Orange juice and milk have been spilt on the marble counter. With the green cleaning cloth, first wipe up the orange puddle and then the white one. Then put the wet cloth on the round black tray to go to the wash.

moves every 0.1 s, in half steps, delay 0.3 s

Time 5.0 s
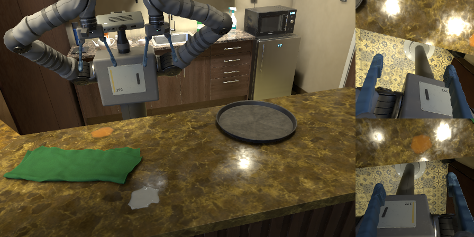C530 R411593519500600500404500474124e334560522 L475597536500600500404500473124e546564566

hold
R485500498500506500500 L489506488498502500500
R462500495500514500500 L474516469496502499500
R429500489500526500500 L451530444494504500500
R402500485500536500500 L434540424491506498500
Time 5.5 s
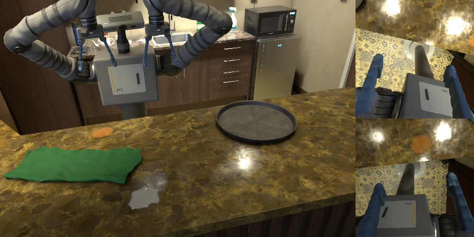C530 R411593519500600500404500474124e334560522 L475597536500600500404500473124e546564566

R387500485500542500500e403510559 L422546412489508499500
R381500484500546500500e403512567 L417548407487510499500
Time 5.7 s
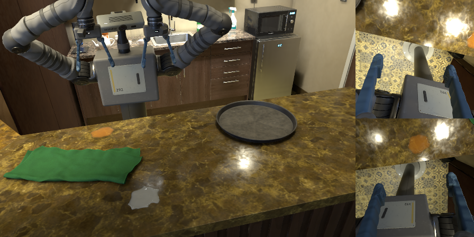C530 R407593518500600500402500478124e332561523 L472599533500600498403500474124e545564564

R381500484500546500500 L417550405487510499500
R381500484500546502500 L416550403488510501500
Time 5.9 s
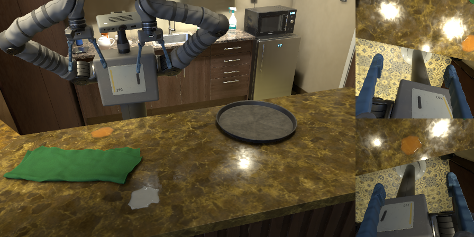C530 R398593517500600500401500490124e325562526 L466602526501600496403500476124e541564559

R381500484500544502500e424514577 L416550403488508501500
R381500484500546502500e431514579 L416550403486508501500
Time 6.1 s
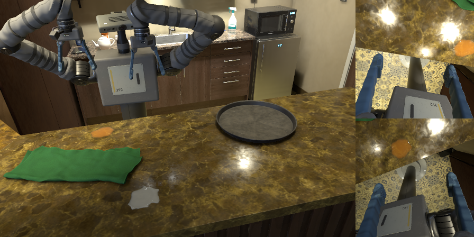C530 R387593516501600500400501504124e316563532 L459607518501600493402500479124e535564552

R381500484500546502500 L417550405485510500500
R380500482500546502500 L416550403485510500500
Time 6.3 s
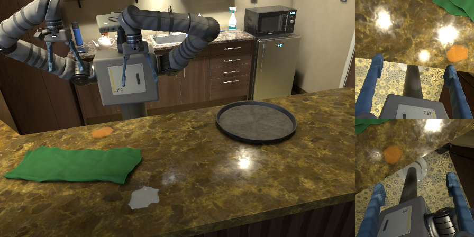C530 R377593514501600500402501518124e308565537 L452611510501599490402499482124e529565545

R393500483499540502500 L416550403487510499500
R411498489499532502500 L416548403485508500500
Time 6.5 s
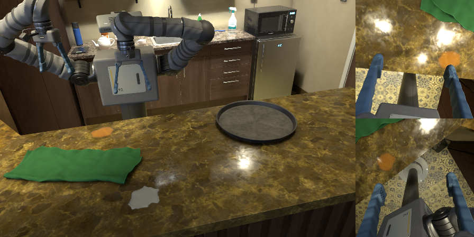C530 R367593513501600500405501531124e302567544 L445615501501599486401499484124e523566539

R440500492499522502500 L416550403485508500500
L416550403485510500500
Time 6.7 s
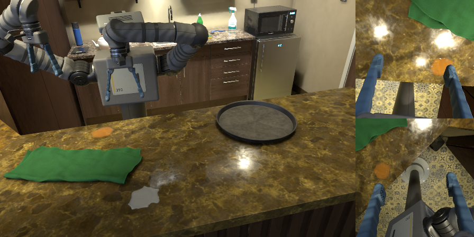C530 R356593511501600501410501544124e297569550 L437620493501599483401499487124e516568534

R489500499 L416550403485510500500
L416548403485510500500
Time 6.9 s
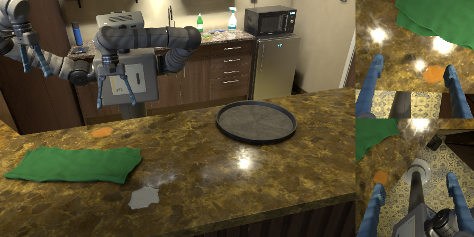C530 R349593510501600500415501552124e293570555 L430624485501598480401499490124e508570529

L418548403486508501500
L416548403486510501500
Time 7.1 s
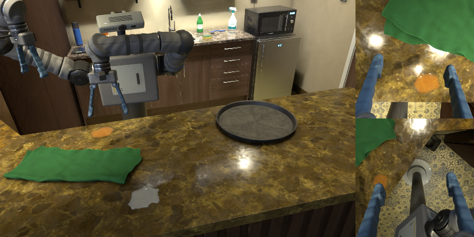C530 R346593510501600500416501555124e292571557 L423629477501597476400500493124e500572526

L418550403485510500500
L418548403485510500500
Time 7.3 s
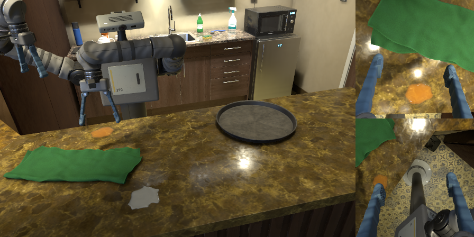C530 R346593510500600500416500555124e292570557 L415633468501596473400500495124e492575522

L425544414487508499500
L439536429488506501500
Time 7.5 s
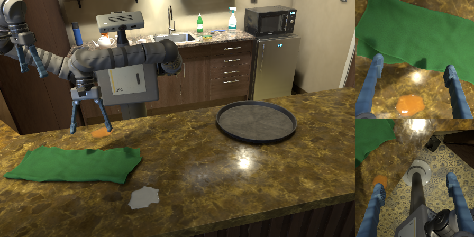C530 R346593510500600500416500555124e292570557 L408637460500595470400499498124e484579520

L459522452490504500500
L481510474
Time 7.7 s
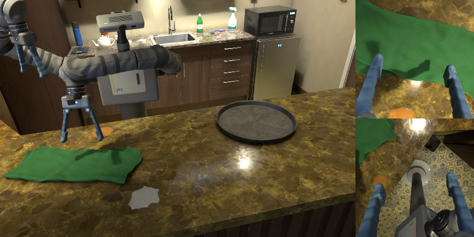C530 R346593510500600500416500555124e292570557 L401641452500594467400500501124e474584518

hold
hold
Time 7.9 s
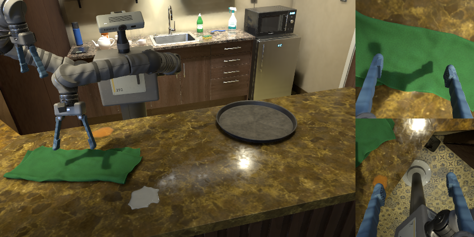C530 R346593510500600500416500555124e292570557 L396645446499593465400500503124e465588518

hold
L500504500
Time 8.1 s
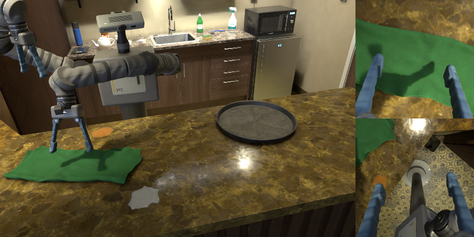C530 R346593510500600500416500555124e292570557 L394645444499593463400500503124e462590518

L500522498
L500544498
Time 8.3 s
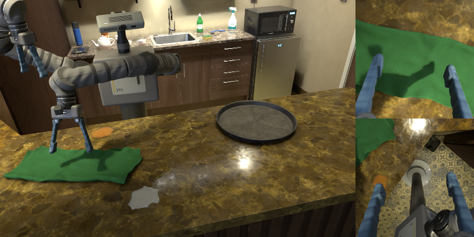C530 R346593510500600500416500555124e292570557 L394645444499593462400500503124e462590518

L500560500e509536485
L500562500
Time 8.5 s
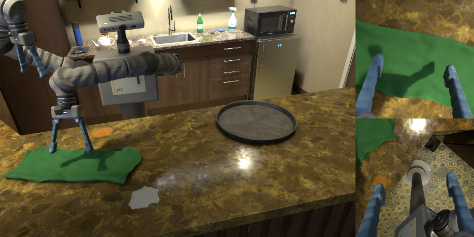C530 R346593510500600500416500555124e292570557 L394646444499593462400500503124e462590518

L500554500
L500544500500500500476
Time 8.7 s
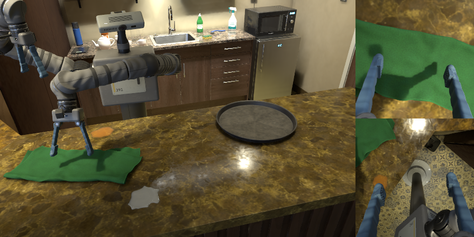C530 R346593510500600500416500555124e292570557 L394650444499593462400500503124e463592517

L500528502
L500514502500500500460
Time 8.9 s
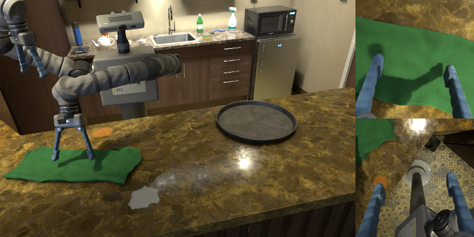C530 R346593510500600500416500555124e292570557 L394655444499593462400500503124e464595516

L500502502500500500490
L501500504500500500490
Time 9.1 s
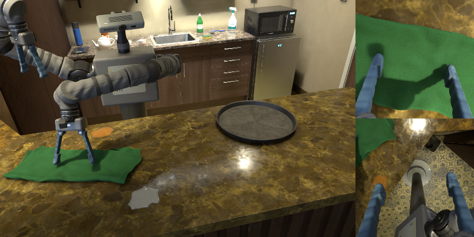C530 R346593510500600500416500555124e292570557 L394659444499593462400500503124e464597515

L499502504500500500490
L499504504500500500490
